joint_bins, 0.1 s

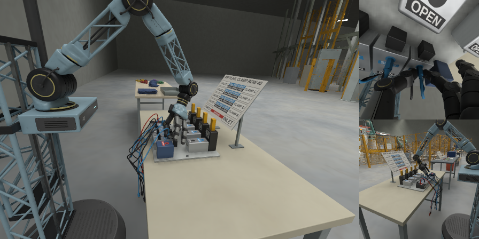R joints 11 42 20 109 -30 65 93, 568 -33 941, -43 -30 -85, 45 -89 8, 5, tips 0 -14 174, 30 94 177, 0 15 177, -30 95 176. Torso joints 553. Base. Camera 417 -839 1309, 24 92 -32, 97 -23 5

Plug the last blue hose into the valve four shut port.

128 128 128 128 128 128 128 0 128 128 128 128 128 128 128 128 128 128 128 128 128 128 128 128
